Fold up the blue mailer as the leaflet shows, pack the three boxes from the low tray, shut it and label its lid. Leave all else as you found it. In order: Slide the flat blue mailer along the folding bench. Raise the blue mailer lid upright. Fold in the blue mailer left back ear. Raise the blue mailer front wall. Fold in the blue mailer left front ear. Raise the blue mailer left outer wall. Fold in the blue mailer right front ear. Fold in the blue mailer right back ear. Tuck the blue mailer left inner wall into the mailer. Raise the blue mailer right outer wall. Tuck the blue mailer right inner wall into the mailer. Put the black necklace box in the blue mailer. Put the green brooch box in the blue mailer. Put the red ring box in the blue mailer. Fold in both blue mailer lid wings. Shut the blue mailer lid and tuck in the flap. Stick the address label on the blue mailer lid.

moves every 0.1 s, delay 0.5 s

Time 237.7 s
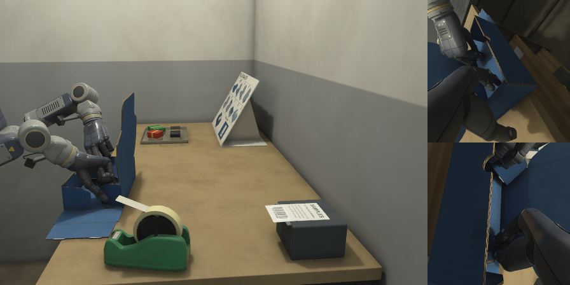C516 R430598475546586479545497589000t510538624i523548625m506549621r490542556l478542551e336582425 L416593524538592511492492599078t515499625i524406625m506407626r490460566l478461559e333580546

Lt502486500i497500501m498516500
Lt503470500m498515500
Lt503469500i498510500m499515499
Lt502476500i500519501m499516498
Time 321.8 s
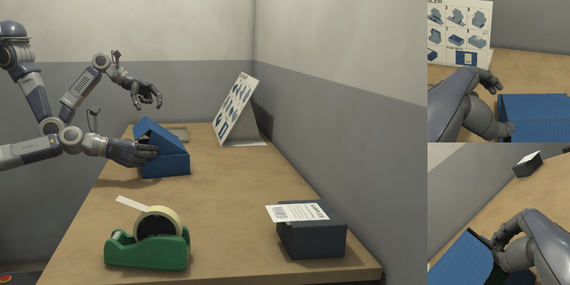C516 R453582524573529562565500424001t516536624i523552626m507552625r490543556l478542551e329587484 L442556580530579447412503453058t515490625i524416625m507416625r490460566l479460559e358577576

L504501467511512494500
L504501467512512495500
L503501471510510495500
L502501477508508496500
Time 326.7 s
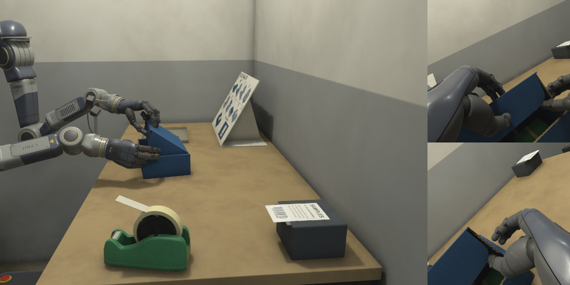C516 R453582524573529562565500424026t515527624i523566626m506569625r490540560l478541554e329587484 L448569549555576466422561510028t516476624i524432625m506434625r490458559l478459553e334586584

R498499497l500500501 Lm500499500r500500501l500500501
R495499496 Lt499499500i500502500
R492499493 Lt499497500
R488498490 Lt499493499i499505499m500503499r500500499l501500500
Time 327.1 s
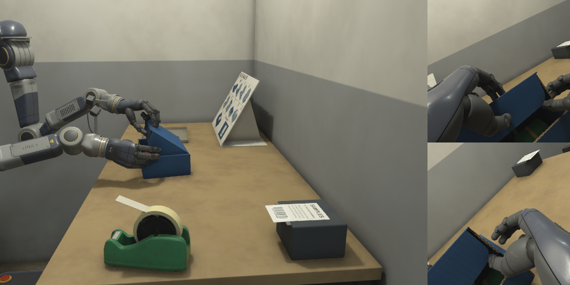C516 R454582524573529562565500424024t515527624i524566626m506567625r490540564l479539558e329587484 L448569549555576466421561510029t516476624i524432625m506433625r490459561l479460555e334586584

R490496480 L499503499500501498500r500499498l501499498
R496494468 L496508499499502495500t499494499r500499497
R505484465 L494512499498503493500t499496499i500504499m500501500
R513470470 L493514499498504491500t499497499r500501500
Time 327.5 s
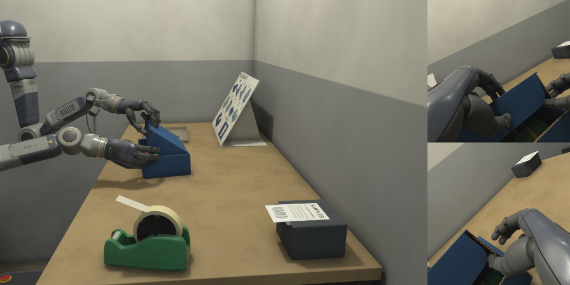C516 R453582522573529562565500424024t515527624i524566626m506567625r490540566l479539559e328587484 L448569549555576466421561510029t516477624i524432625m506433625r490459562l478460556e334586584

R518459477 L493515498498504491500t499498500i500503500m500500501r500501501l500501501
R520455483 L494516499497504492500r500501502l500501502
R518457487 L494515499497504493500r500500503
R515462489 L494514499498503494500t500497499i500502499l500500502
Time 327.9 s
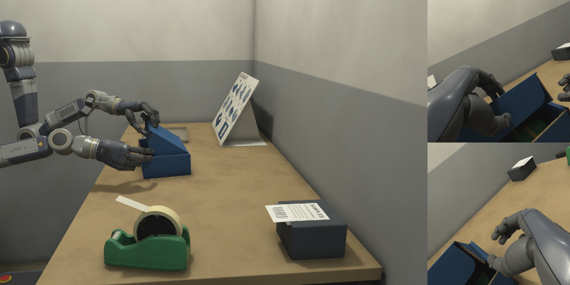C516 R450580513573529562565500424024t515527624i524566626m506567625r490540566l479539559e321586484 L447571549557574464424564511027t516475624i523432626m506434625r490458560l479460555e332586585

R510474493 L496511500498502495500r500500502
R504489497 Lt500498499m500501499
Lr500501502l501500501
Li500501500
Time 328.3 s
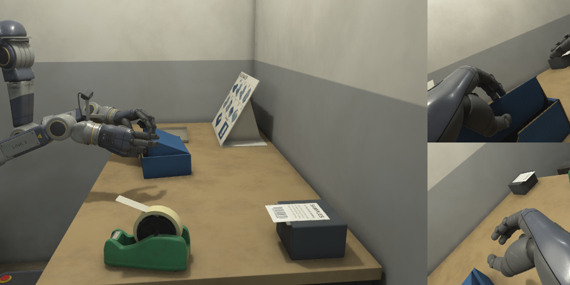C516 R457564502573529562565500424024t515527624i524566626m506567625r490540566l479539559e333587485 L445576548564565459434574513029t515477625i524433626m506433626r490459560l479460555e324587589

Lt500496500i500503500m500504499r500500501
Lt500493499i499504499m500505498r500499498l500500498
hold
R499500501 Lm500503499r500500497l500500498
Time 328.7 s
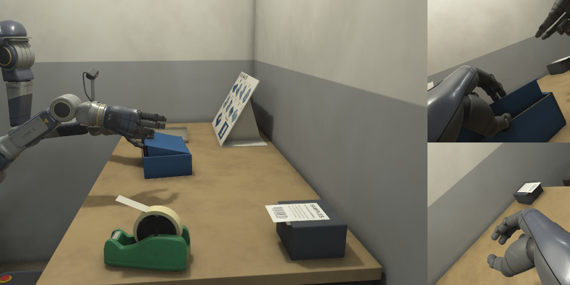C516 R462553499573529562565500424024t515527624i524566626m506567625r490540566l479539559e344586484 L443580548567559455439578512029t516476624i524433625m506432626r490459562l478460557e320587590

R499500501 Lt499496500r500500498l500499498
Lt499498500i500502500m500501500
Lt499499500r500500501l501500500
Li500501500l501501501
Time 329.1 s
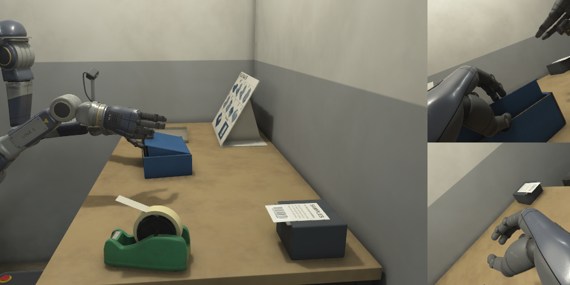C516 R462553499573529562565500424024t515527624i524566626m506567625r490540566l479539559e344586485 L443580548567559455439578512027t516476624i524433626m507433625r490459563l479460557e320587590

L499500500501499501500t499500500m500501500
L499500499502497503500t500499500i500501500m500501500r500500499l500499500
L499500498503495505500t500501500i500499500m500499500l499499499
L499499497504494505500t500502500i500498500m500498500
L499499497505493506500t500504500i500496500m500497500
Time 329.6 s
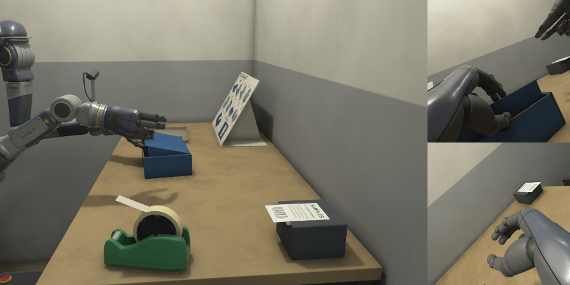C516 R462553499573529562565500424024t515527624i524566626m506567625r490540566l479539559e344586485 L443580548567559455439578512026t516475624i524434625m507433625r490459560l479460555e320587590

L499499497505493506500t500505500i500495500m500495500
L499498497505492506500t499516500i500485499m500486499r500500502l500500502
L499498497506490508500t499520500i500486500m500486500r500500503
L499498498508488510500t499519500i500491500m500491500r500500504
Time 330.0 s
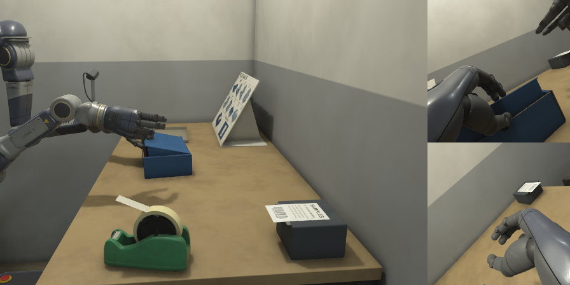C516 R462553499573529562565500424024t515527624i524566626m506567625r490540566l479539559e344586485 L443580548566564461434575512028t517475624i524433626m507432626r490459560l478459554e320587590

L500496498508487510500t499504500l501500502
L500497498508487510500t500497500r500501503l501501503
L499499498507489511500r500500502l500500502
L498500499505492513500t500497500r500500502l500500501
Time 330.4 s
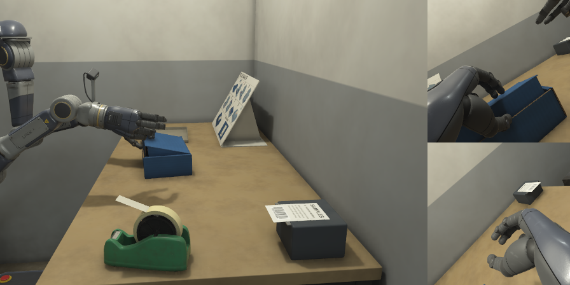C516 R462553499573529562565500424024t515527624i524566626m506567625r490540566l479539559e344586485 L443580547563573474426567509046t516483624i524422625m507422625r490459561l478459555e322587590

L496502499503496516500l501501501
L495505499501499517500l501501501
L495507500500500517500
L495508500500500516500m500502500
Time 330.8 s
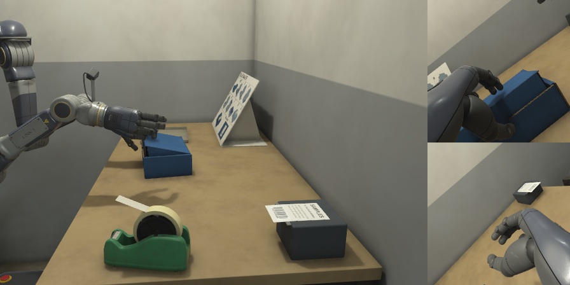C516 R462553499573529562565500424024t515527624i524566626m506567625r490540566l479539559e344586485 L443580546553584495415553501060t515492624i524417625m507416625r490460565l478460558e330586584

L495509500500500513500m499503500
L496506501500501510500m499504500
L498491502500502506500m499505499
L501476504500504503500m500505499
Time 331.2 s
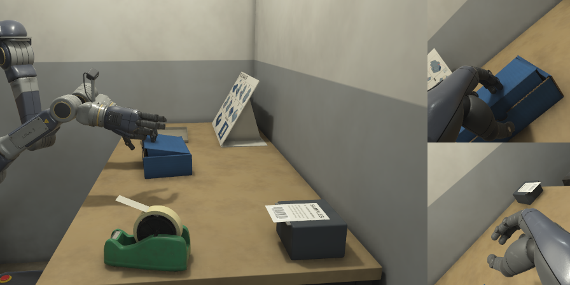C516 R462553499573529562565500424024t515527624i524566626m506567625r490540566l479539559e344586485 L441582546532595500405532498060t515490624i524416625m507414626r490459566l479461559e340584578

L505476509501510502500m500501500
L508484513502515502500m501499500
L510489515501517502500e517492500
L510491515501518503500m500499500
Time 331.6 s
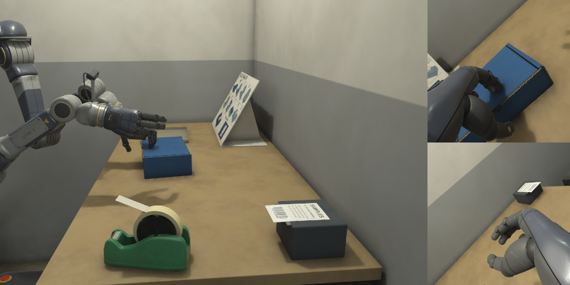C516 R462553499573529562565500424024t515527624i524566626m506567625r490540566l479539559e344586485 L439584546515599500401515499059t515490624i524417625m506415626r490459566l479461559e346581574

L509491515502518503500
L510490515502518502500
L510490514501518502500
L509491514501517503500
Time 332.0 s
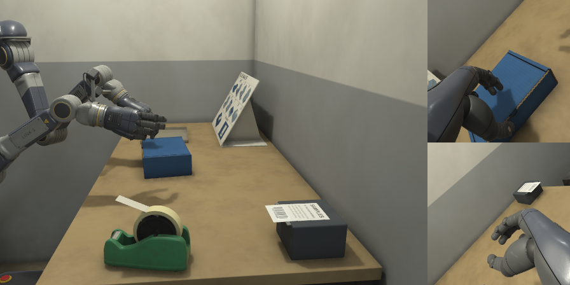C516 R462553499573529562565500424024t515527624i524566626m506567625r490540566l479539559e344586485 L441576550511599500402511516058t515490624i524417625m506418625r490459566l479461559e353578572

L509491515502517503500
L509491515502518502500
L509491514501518502500
L509491514501518503500
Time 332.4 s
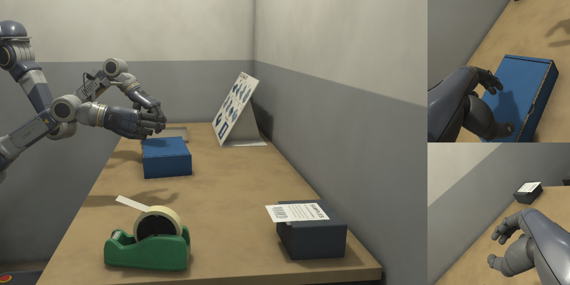C516 R462553499573529562565500424024t515527624i524566626m506567625r490540566l479539559e344586485 L446572557506600500410506543058t515490624i524417625m506417625r490459566l479461559e362574574

L509491515502517503500
L509491514502517502500
L508491512501515502500
L506493510501512502500
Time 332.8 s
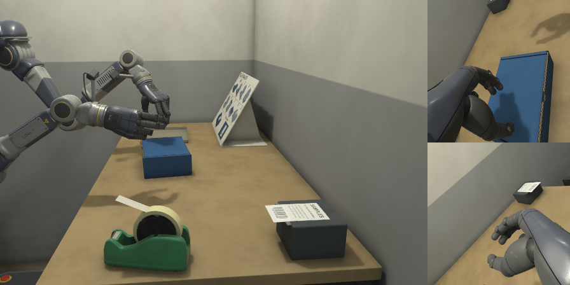C516 R462553499573529562565500424024t515527624i524566626m506567625r490540566l479539559e344586485 L450568563502600501425501566058t515490624i524417625m506417625r490459566l479461559e372567578

L503496506501507501500
hold
hold
hold
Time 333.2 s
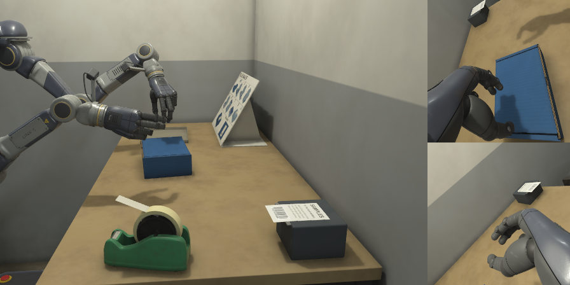C516 R462553499573529562565500424024t515527624i524566626m506567625r490540566l479539559e344586485 L455564569498600503445497584058t515490624i524417625m506417625r490459566l479461559e382557583

B501494503
B502483509
B503471516
B505460522
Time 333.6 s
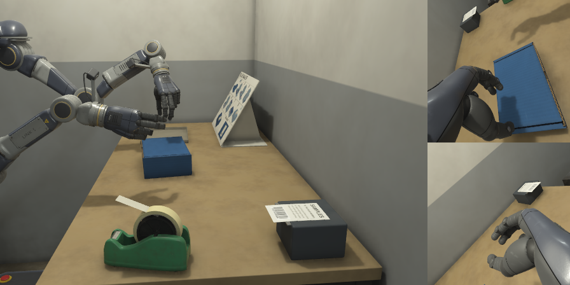C516 R462553499573529562565500424024t515527624i524566626m506567625r490540566l479539559e344586485 L456563571497600504453495588058t515490624i524417625m506417625r490459566l479461559e386552586

B506451526
B507445529
B508442532
B508440534
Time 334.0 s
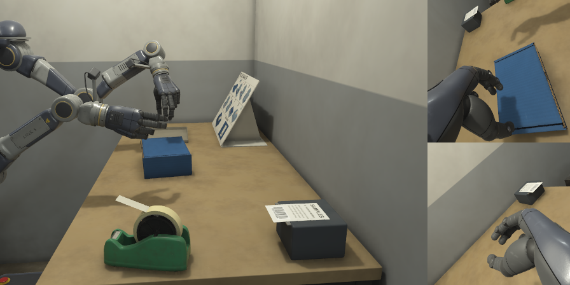C516 R463553499572529563566499425024t515527624i524566626m506567625r490540566l479539559e345586482 L456563571497600504451495587058t515490624i524417625m506417625r490459566l479461559e386552583

B508439533
B507442531
B507447529
B506454525
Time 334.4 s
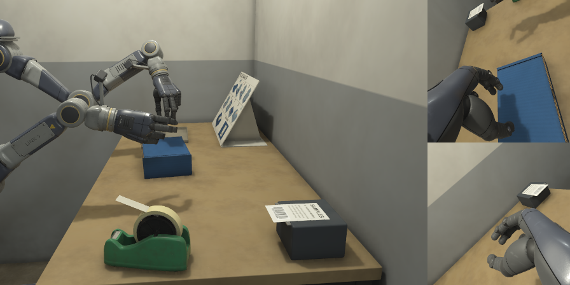C516 R472553488566529569572500431024t515527624i524566626m506567625r490540566l479539559e354586465 L458563560497600504444495583058t515490624i524417625m506417625r490459566l479461559e387552569

B505463520
B503474515
B502485509
hold
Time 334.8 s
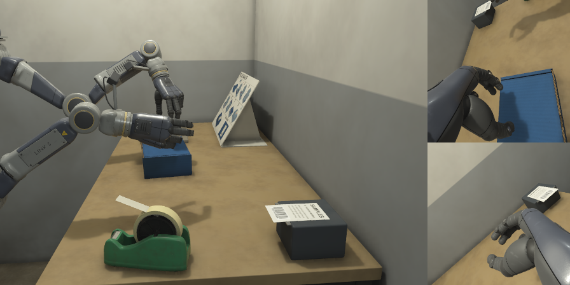C516 R482553479559529575579500438024t515527624i524566626m506567625r490540566l479539559e368586443 L462563548496600504436495576058t515490624i524417625m506417625r490459566l479461559e389552551

hold
hold
hold
hold
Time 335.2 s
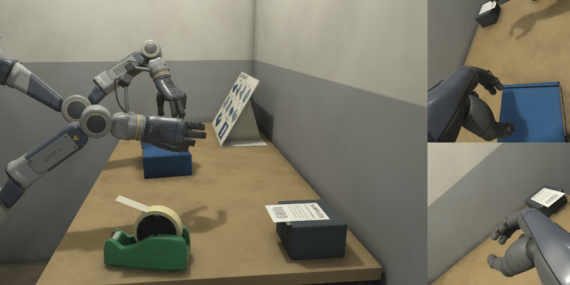C516 R489553474554529579582500443024t515527624i524566626m506567625r490540566l479539559e378586431 L464563543496600504431495573058t515490624i524417625m506417625r490459566l479461559e392552539

hold
hold
hold
R503501495504502504500t500501500i500499500m500499500 L495499515500496500500t500497500i500502500m500502500
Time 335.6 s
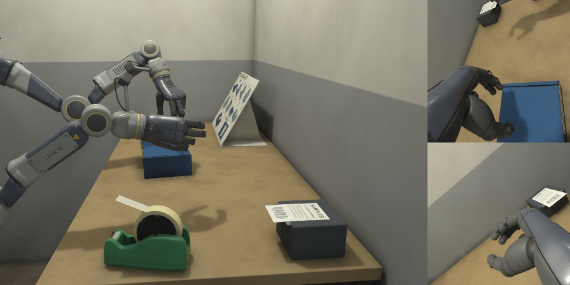C516 R488553475554529579582500443024t515527624i524566626m506567625r490540566l479539559e378586430 L464563544496600503431495572058t515490624i524417625m506417625r490459566l479461559e392552538

R507504488508504508500 L491499531500492500500t500489500i500511500m500511500
R510505484510505510500 L488500542500490500500t500488500i500512500m500512500
R512506482511506512500 L486500546500488500500t500489500i500512500m500512500
R513506482512506512500 L487499543500489500500t500491500i500506500m500505500
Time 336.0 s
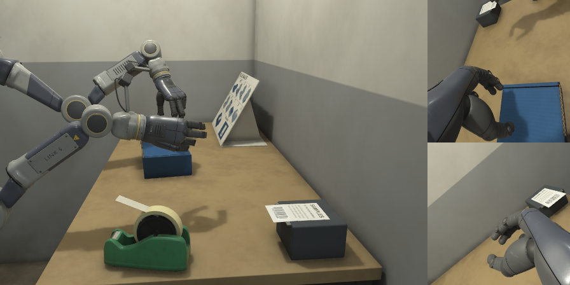C516 R488553475554529579582500443024t515527624i524566626m506567625r490540566l479539559e378586430 L464563543496600503431495573058t515490624i524417625m506417625r490459566l479461559e392552538

R512507481512507512500 L490499534500491500500t500498500i500505500m500505500
R512506481512507512500 L494499519t500497500
R513506481512506513500 Lt500498499i500503499
R513507481512506513500 L499499500501500500500t500492498i499505499m500503499r500500498l500500498
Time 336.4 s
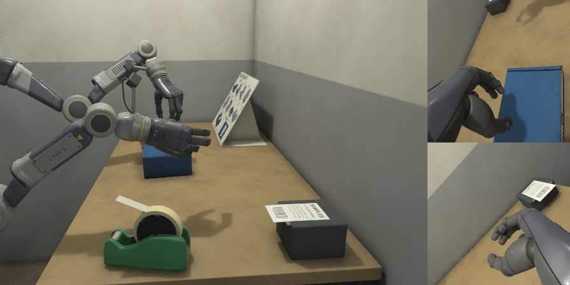C516 R492555469556526579578517439023t515528624i524565626m506566625r490540566l479539559e381586430 L460563557496600503423495563037t515480624i524427626m506427625r490459566l479461559e391553543

R512506481512506512500 Lt500498500i500501500m500501500r499500500l500501500
R512506481512506512500 Lt500495499i500503499m500503499r500500499l500500499
R512506481511506512500 Lt500503501i500498501m500499501r500500501l500500501
R512506482511506513500
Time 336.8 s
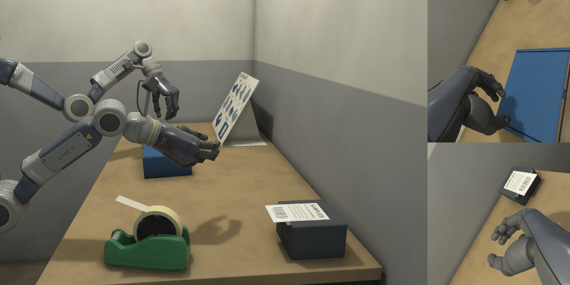C516 R499558461559522578566543438022t515528624i524565626m506566625r490540566l479539559e387584431 L457563570495600502416495555026t515474624i524433626m506433625r490459566l479461559e389553549

R512506482512507513500 L499499499i500497501
R512507482512507512500
R512507482512506512500
R511508481512506512500
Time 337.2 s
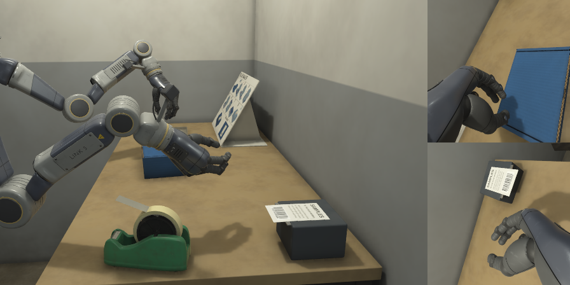C516 R505561453562519576549566443022t515528624i524565626m506566625r490540566l479539559e395581432 L457563570495600503416495555018t515469623i524437625m506436624r490460565l479461559e389553549

R510509481512507512500
R509511481512507513500
R508513481512506513500
R507514482512506512500
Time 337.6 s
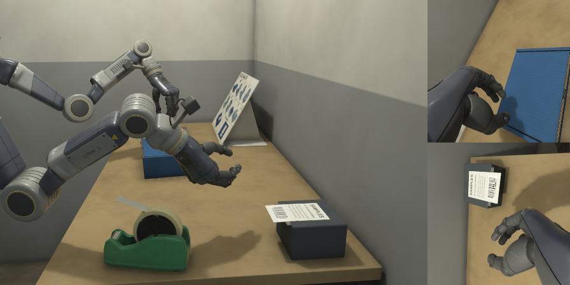C516 R511565445566518573529583453022t515528624i524565626m506566625r490540566l479539559e403577432 L457563569495600503416494555023t515472624i523434626m506434625r490460566l479461559e389553549

R507515481511506512500
R506515481511506512500
R505515482512506512500
R505514484510506511500
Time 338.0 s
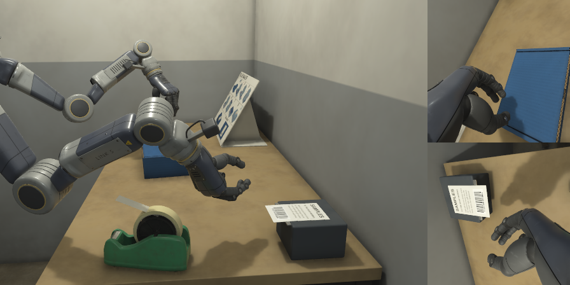C516 R516570436569518570508595468022t515528624i524565626m506566625r490540566l479539559e411572430 L457563569495600503416495555024t515472624i523434626m506434625r490460566l479461559e389553549

R504511487508505509500
R501506493505502505500
hold
R499499500
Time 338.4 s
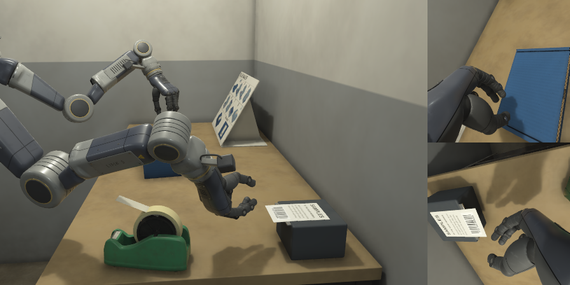C516 R519577427572518567487598487022t515528624i524565626m506566625r490540566l479539559e417567427 L457563569495600503416495555024t515472624i523434626m506434625r490460566l479461559e389553549

hold
R500500500
R504504500
R508508501
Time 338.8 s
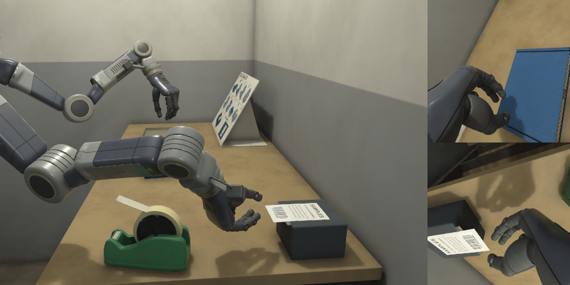C516 R521581423574519565476597498022t515528624i524565626m506566625r490540566l479539559e421563424 L457563569495600503416494555024t515472624i523434626m506434625r490460566l479461559e389553549

R511508501
R512506501
R512502501
R511500502
R506499501
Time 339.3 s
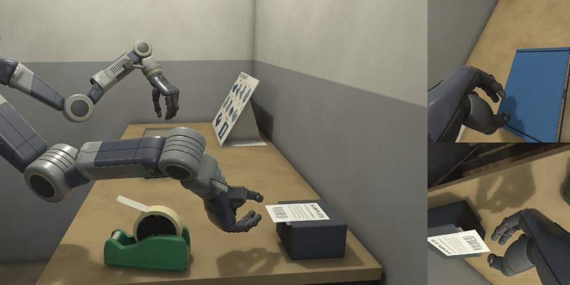C516 R522582423573520565476597498022t515528624i524565626m506566625r490540566l479539560e422562424 L457563569495600503416494555024t515472624i523434626m506434625r490460566l479461559e389553549

hold
hold
R499499501
R499499501
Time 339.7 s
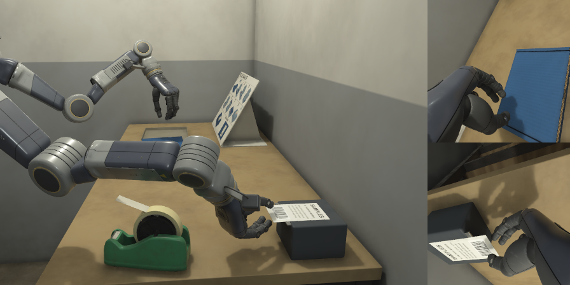C516 R528585423573519565476597498022t515528624i524565626m506566625r490540566l479539560e425558422 L457563569495600503416494555024t515472624i523434626m506434625r490460566l479461559e389553549

hold
hold
R498498500
hold
R498498500
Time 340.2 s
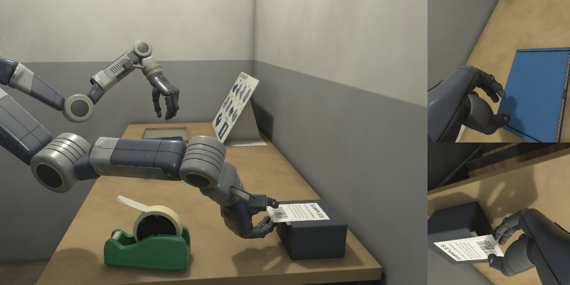C516 R530585423574520565476597498022t515528624i524565626m506566625r490540566l479539560e427556422 L457563569495600503416494555024t515472624i523434626m506434625r490460566l479461559e389553549

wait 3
R499500501500501500500t500505500i500494500m500495500
R500501501
R500500501t500505500i500493500m500495500
Rt500505500i500493499m500495500
Rt500504500i500493499m500495500
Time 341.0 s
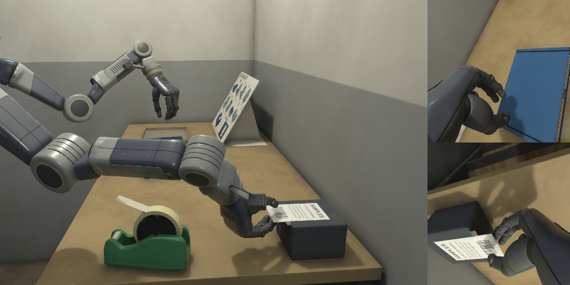C516 R530585423574520565476597498022t515528624i524565626m506566625r490540566l479539560e426556422 L457563569495600503416494555024t515472624i523434626m506434625r490460566l479461559e389553549

Rt500505500i500494500m500495500
Rt500505500i500495500m500495500
Rt500505500m500495500
Rt500505500m500495500
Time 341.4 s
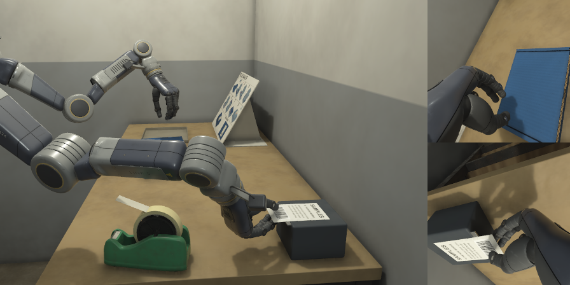C516 R530586423574520564476597498011t515533624i524559626m506561625r490540566l479539560e426556422 L457563569495600503416494555024t515472624i523434626m506434625r490460566l479461559e389553549

Rt500505498i499497499m500499499
R496498500t501510496i498495498m500497497r500500497l500501498
R493496500t502514494i497493497m500494496l501500497
R490496500r500500497l501500497
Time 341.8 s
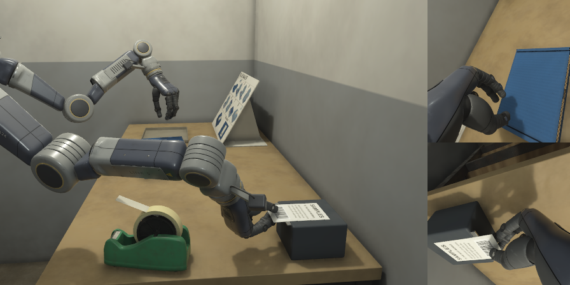C516 R530586423574520564476597498000t515539625i524551626m506555626r490540566l479539560e426556422 L457563569495600503416494555024t515472624i523434626m506434625r490460566l479461559e389553549

R488495500t501513495i498491496r500500497l501501497
R486491499i498491497m499493497r500500497l501500498
R487489500i498492497r500500497l500500498
R489483500r500500497l500500498
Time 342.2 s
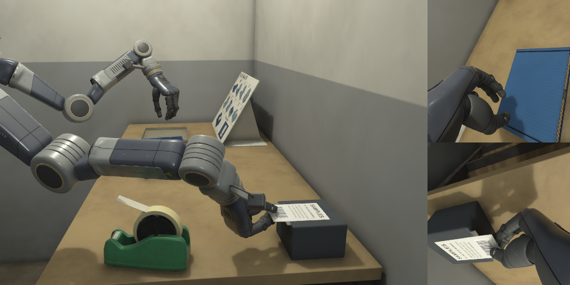C516 R530585423574519564476597498000t515540624i524551626m506554625r490541565l479539558e426557422 L457563569495600503416494555024t515472624i523434626m506434625r490460566l479461559e389553549

R489474500e500500498
R486463505500499501500m499494497r500501497l500501498
R482460513499497501500
R478471528499495500500
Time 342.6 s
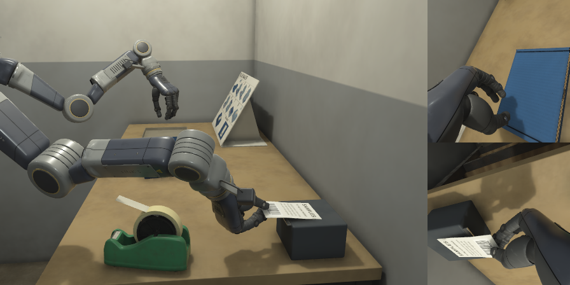C516 R525582423574520564476597498000t515541624i524551626m507553625r490540561l479540555e424560423 L457563569495600503416495555024t515472624i523434626m506434625r490460566l479461559e389553549

R476487541500493500500r500501499l500501499
R475496546500492501500
R475498547500492501500
R475498547500492501500r499501499
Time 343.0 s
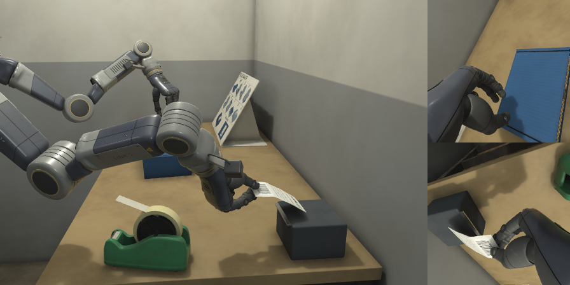C516 R520570424573520565475597498000t515541624i523550625m506553625r490541558l479540553e423561424 L457563569495600503416494555024t515472624i523434626m506434625r490460566l479461559e389553549

R475499546500492501500
R476499546500492501500
R476499546500492501500e489507512
R476499546500492501500e490507511
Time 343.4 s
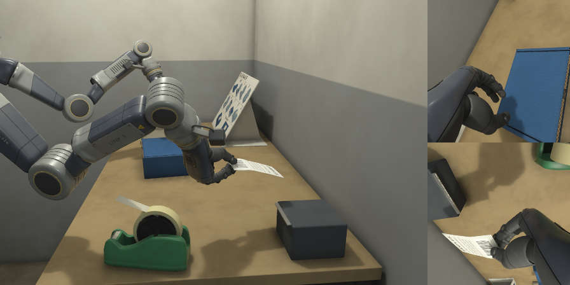C516 R509564442566522572475597494000t515541624i523550625m506553625r490542557l478541551e420564431 L457563569495600503416494555024t515472624i523434626m506434625r490460566l479461559e389553549

R476498546500492501500
R476498546500492501500
R475498546500492500500
R475499546499492501500
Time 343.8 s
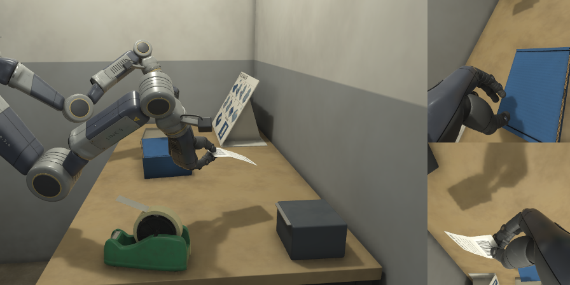C516 R498564464557523579474596491000t515541624i523550625m506553625r490542556l478541551e414569439 L457563569495600503416494555024t515472624i523434626m506434625r490460566l479461559e389553549

R476499545499492501500
R476499545500493501500
R476499546500493501500
R476499546500492501500
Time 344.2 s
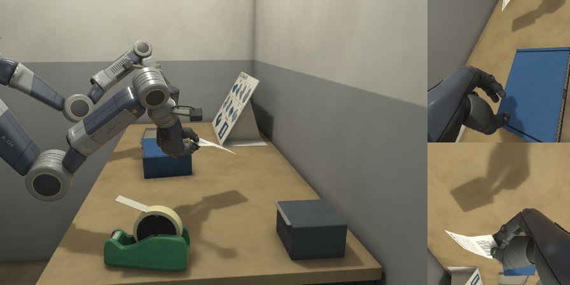C516 R487564485547524585474596487000t515541624i523550625m506553625r489542556l478541551e409571444 L457563569495600503416494555024t515472624i523434626m506434625r490460566l479461559e389553549

R476499546500492501500
R476498546500492501500
R476498544500492501500e500493513
R479499539500494500500
